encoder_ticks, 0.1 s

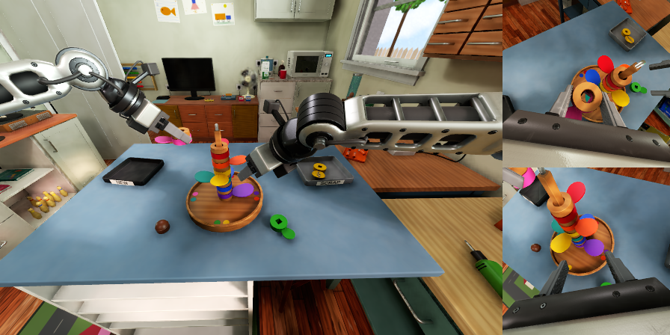R joints 104 26 -96 111 -105 53 44, 457 50 182, 42 49 -76, 76 -65 0, 69. L joints 114 68 -100 103 -74 60 -7, 512 257 235, 48 -42 -77, -66 -75 0, 49. Torso joints 361. Base. Head 8 36. Camera 127 12 430, 80 11 -59, 14 -99 0
3233,2345,951,3308,857,2656,2543,69,3345,2823,906,3220,1205,2733,1970,49,361,0,0,2048,2139,2459

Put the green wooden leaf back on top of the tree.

3187,2455,928,3381,848,2603,2440,69,3362,2767,938,3191,1248,2772,1954,41,361,0,0,2048,2139,2458
